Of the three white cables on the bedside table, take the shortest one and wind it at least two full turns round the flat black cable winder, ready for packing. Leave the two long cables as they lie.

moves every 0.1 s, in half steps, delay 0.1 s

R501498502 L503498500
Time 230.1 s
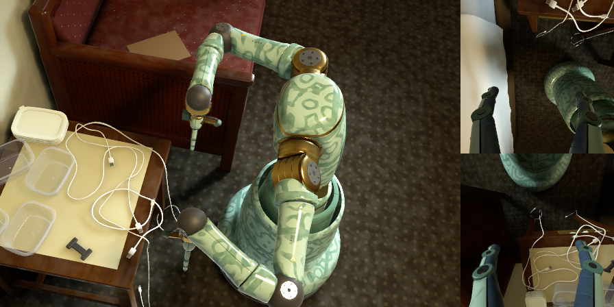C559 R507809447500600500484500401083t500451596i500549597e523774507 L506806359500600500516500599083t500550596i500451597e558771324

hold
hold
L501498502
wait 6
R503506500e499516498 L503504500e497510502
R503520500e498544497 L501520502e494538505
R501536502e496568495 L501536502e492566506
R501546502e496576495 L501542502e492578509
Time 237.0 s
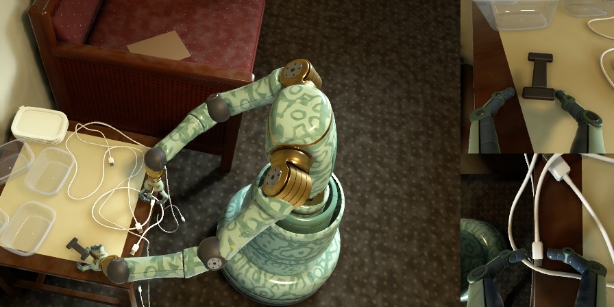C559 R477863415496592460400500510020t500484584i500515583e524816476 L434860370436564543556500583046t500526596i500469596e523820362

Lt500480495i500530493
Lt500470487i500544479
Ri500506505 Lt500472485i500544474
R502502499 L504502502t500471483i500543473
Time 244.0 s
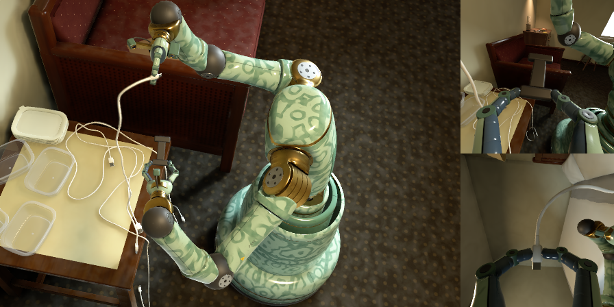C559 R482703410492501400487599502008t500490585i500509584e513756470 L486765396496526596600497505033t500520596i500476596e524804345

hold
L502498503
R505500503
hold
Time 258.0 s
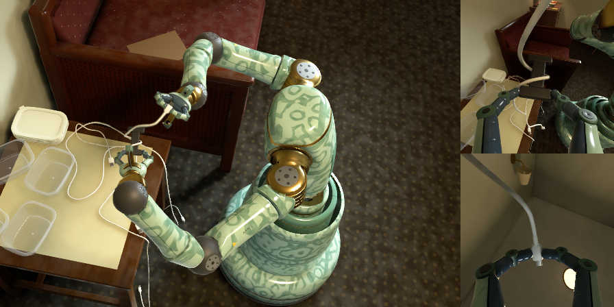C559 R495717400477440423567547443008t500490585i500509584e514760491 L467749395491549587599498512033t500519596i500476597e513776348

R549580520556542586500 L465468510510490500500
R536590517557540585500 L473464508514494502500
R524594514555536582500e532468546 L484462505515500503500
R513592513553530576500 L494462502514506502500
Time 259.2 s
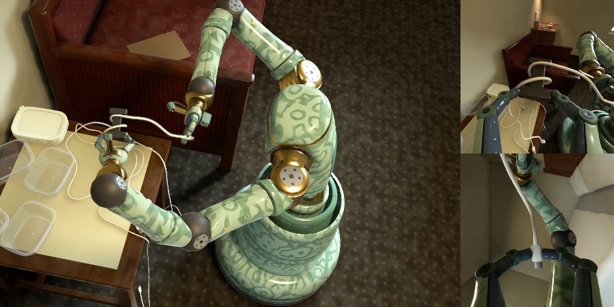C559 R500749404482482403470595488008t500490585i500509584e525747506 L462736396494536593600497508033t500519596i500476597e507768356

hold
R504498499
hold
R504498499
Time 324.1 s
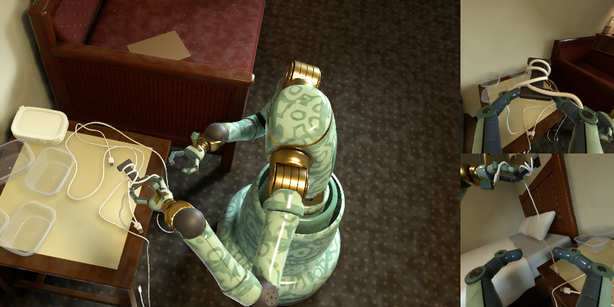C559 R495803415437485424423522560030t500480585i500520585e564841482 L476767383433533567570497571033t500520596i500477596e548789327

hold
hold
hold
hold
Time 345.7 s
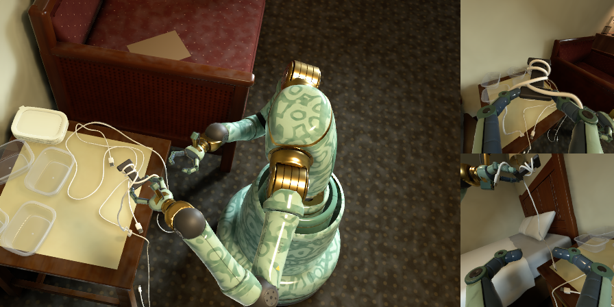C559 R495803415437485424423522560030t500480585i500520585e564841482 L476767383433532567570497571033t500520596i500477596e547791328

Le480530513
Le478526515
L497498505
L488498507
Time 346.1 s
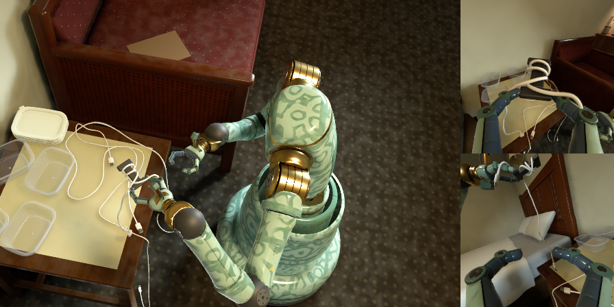C559 R495803415437485424423522560030t500480585i500520585e564842482 L475767383433533567570497571033t500520596i500477596e543796330

L477498510
L466500515e483470498
L454502516500498500500e469476506
L447502517499498498500e452494520
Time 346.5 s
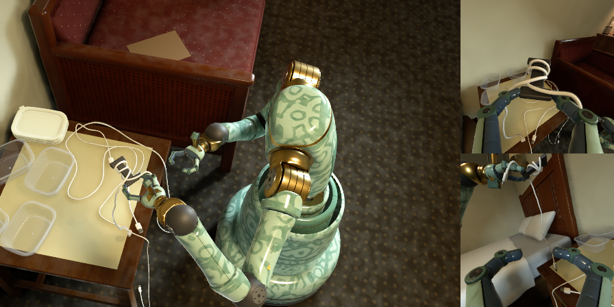C559 R495803415437485424423522560030t500480585i500520585e564842482 L469767386433533567570497571033t500520596i500477596e539790330

L442500520
L442500523497498500500
L442500523497498500500
R503498500 L442500523
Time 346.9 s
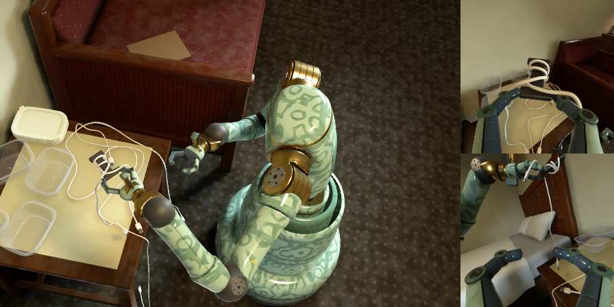C559 R495803415437485424423522560030t500480585i500520585e564841482 L454768390433534566569497572032t500520596i500477596e526792338

L439504523499500498500
L439510520497498500500
L446528509497498500500
L455548498
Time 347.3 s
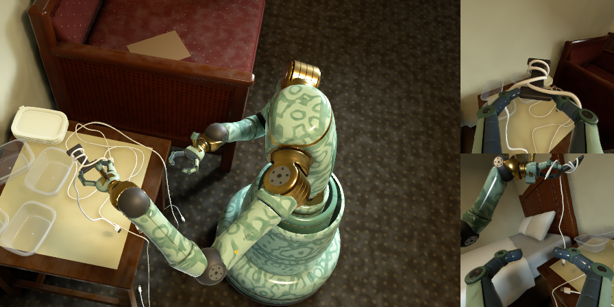C559 R495803415437485424423522560030t500480585i500520585e564841482 L440771394433536565569498573033t500520596i500477596e516793347

L465562485
L474570474
L478572466499500498500
L477570462
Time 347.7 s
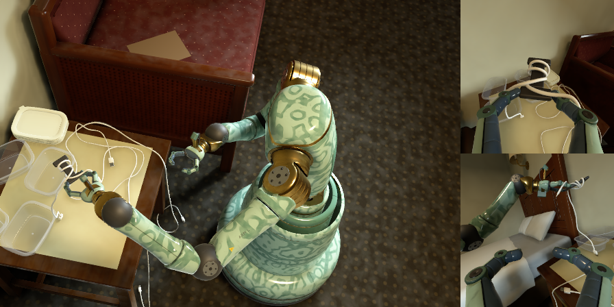C559 R495803414437485424423522560030t500480585i500520585e564841482 L433786388433537564569498573033t500520596i500477596e518799348

L479570461
L479572461
L479570461
L484572464497500500500
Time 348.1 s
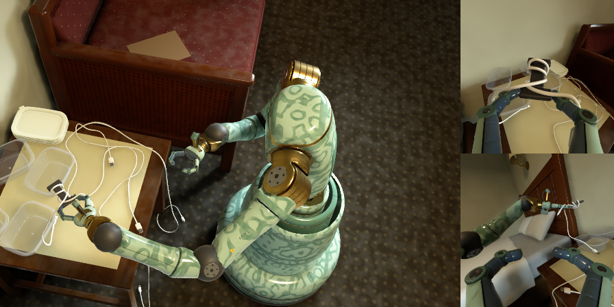C559 R495803415437485424423522560030t500480585i500520585e564841482 L429800381433537564569497573033t500520596i500477596e518803351

L496574470
L510576477499500498500
L527572489499502498500
L540568499499504498500
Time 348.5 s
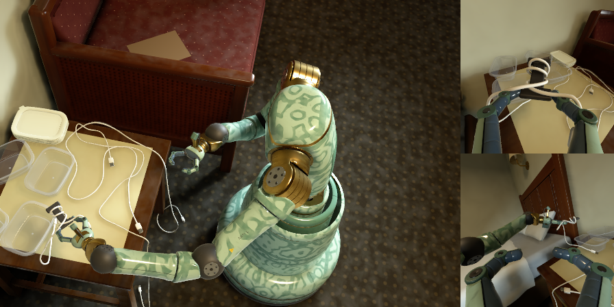C559 R495803415437485424423522560030t500480585i500520585e564841482 L429817374434538564569498573033t500520596i500477596e521809352

L547564504499504498500
L550562509497504500500
L553560509495506497500e542522485
L553560509493506495500
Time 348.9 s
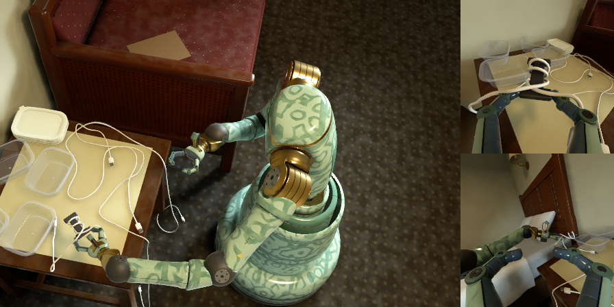C559 R495803415437485424423522560030t500480585i500520585e564841482 L440834375437541566572498570033t500520596i500477596e531816349

L553560509493504495500
L550558509493504495500
L538556506493504495500
L524552504493504495500
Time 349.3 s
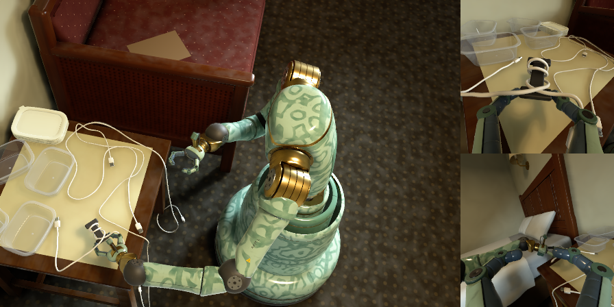C559 R495803415437485424423522560030t500480585i500520585e564841482 L450847377441547566574499568033t500520596i500477596e538820347

L504544499493504495500
L489534496493502495500
L485526497495502497500
L488522497495502497500
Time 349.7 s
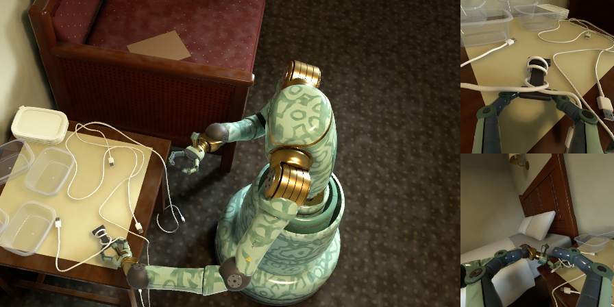C559 R495803415437485424423522560030t500480585i500520585e564841482 L449856376444552565575499566033t500520596i500477596e535821351

L492516499
L494510499
hold
hold
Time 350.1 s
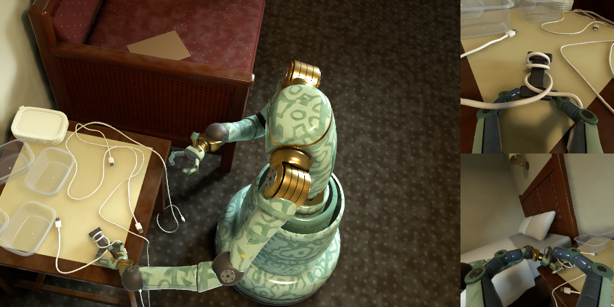C559 R495803415437485424423522560030t500480585i500520585e564841482 L447859376445553564575499566033t500520596i500477596e532821353

hold
hold
hold
Lt500487496i500521494
Lt500496499i500510498
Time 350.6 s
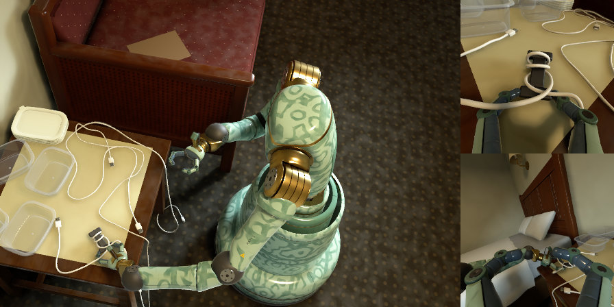C559 R495803415437485424423522560030t500480585i500520585e564841482 L447859376445553564575499566033t500520596i500477597e533821353

Lt500505500i500499500
Lt500506500i500496500
Lt500506500
hold
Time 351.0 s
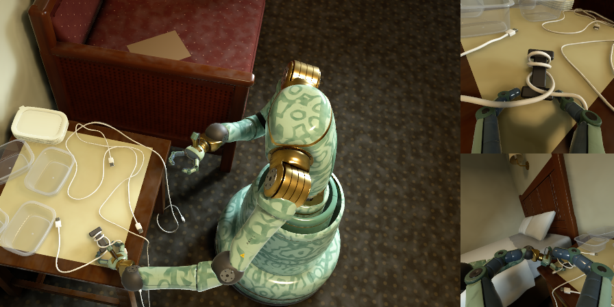C559 R495803415437485424423522560030t500480585i500520585e564841482 L447859376445553564575499566043t500527596i500474597e533821353

Lt500501500
hold
L505498496
L508498494
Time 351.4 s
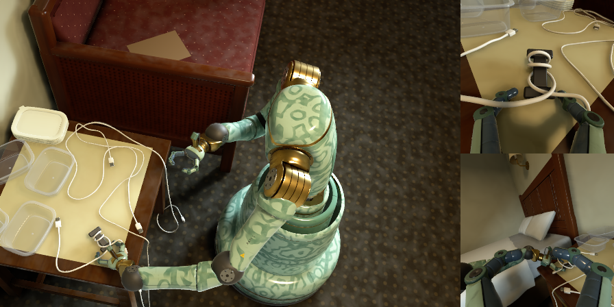C559 R495803415437485424423522560030t500480585i500520585e564841482 L447859375445553564575499566044t500528596i500473597e533821353

L514496486
L523496477
L529498469
L533498464
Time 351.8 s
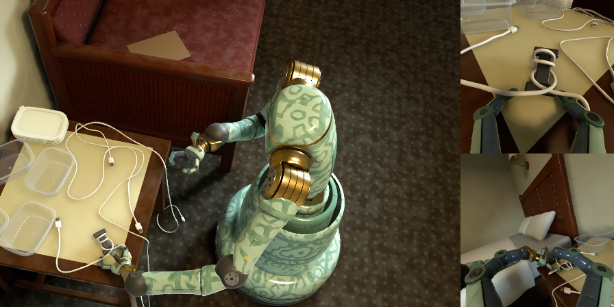C559 R495803414437485424423522560030t500480585i500520585e564841482 L452859370445553564575499566044t500528596i500473597e537821350

L534496463
L536496461
L532498467
L524498476
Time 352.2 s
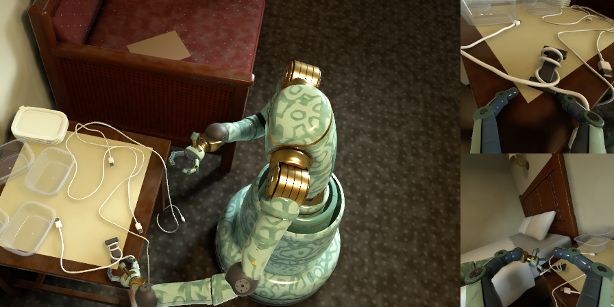C559 R495803414437485424423522560030t500480585i500520585e564841482 L459859362445553564575499566044t500528596i500473597e543820345

L513496487
hold
L503498500
hold
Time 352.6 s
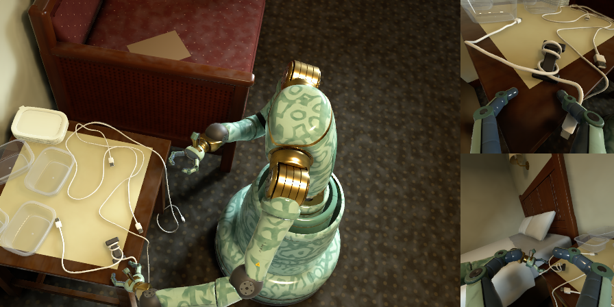C559 R495803415437485424423522560030t500480585i500520585e564841482 L460859361445553564575499566044t500528596i500473597e544820344

hold
L502490499
L500480497
L501464494
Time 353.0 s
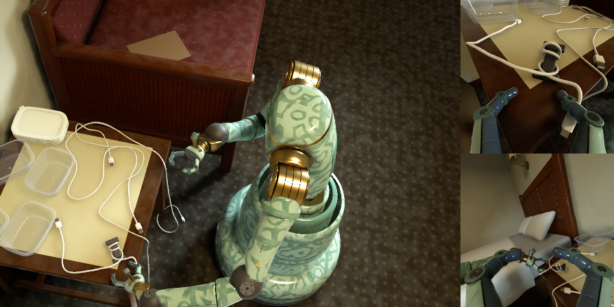C559 R495803415437485424423522560030t500480585i500520585e564841482 L460857360445553564575499566044t500528596i500473597e545819343

L503450490e504472473
L509434485e511462466
L512422483e517460466
L515416480
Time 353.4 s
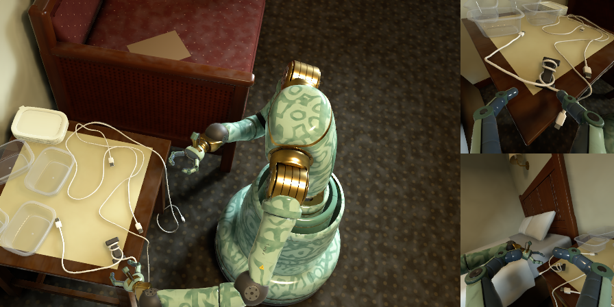C559 R495803414437485424423522560030t500480585i500520585e564841482 L461844357445553564575499566044t500528596i500473597e547811337

L516420482
L514440489
L511462494
L506480498
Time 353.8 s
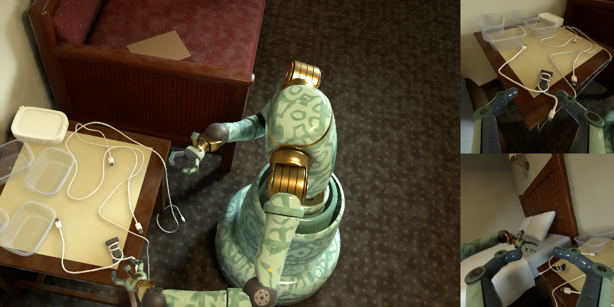C559 R495803415437485424423522560030t500480585i500520585e564842482 L464831354445553564575499566044t500528596i500473597e551804332

hold
hold
hold
hold
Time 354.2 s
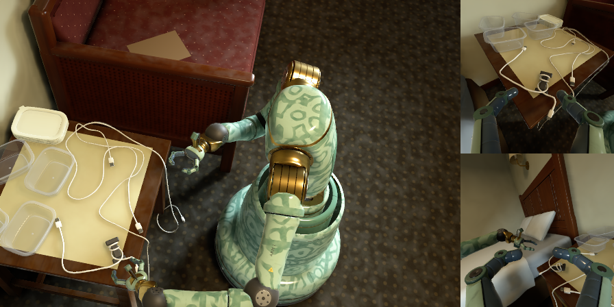C559 R495803415437485424423522560030t500480585i500520585e564842482 L464830354445553564575499566044t500528596i500473597e551804332

hold
hold
hold
hold
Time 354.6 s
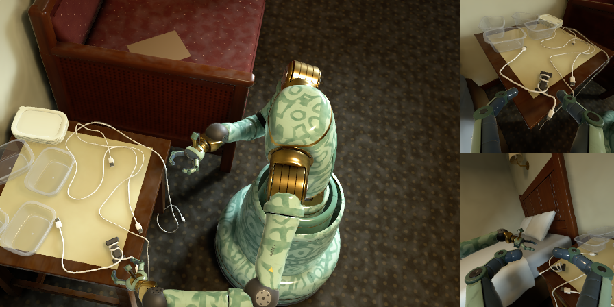C559 R495803415437485424423522560030t500480585i500520585e564842482 L464830354445553564575499566044t500528596i500473597e551804332

hold
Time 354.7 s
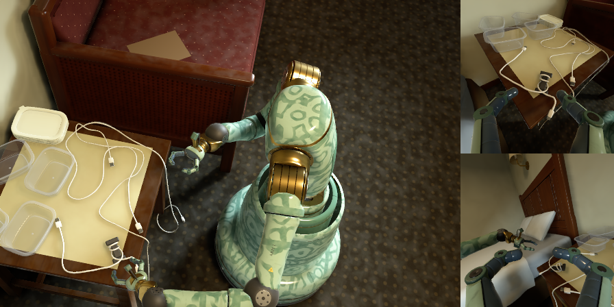C559 R495803415437485424423522560030t500480585i500520585e564842482 L464830354445553564575499566044t500528596i500473597e551804332

L503496500
done
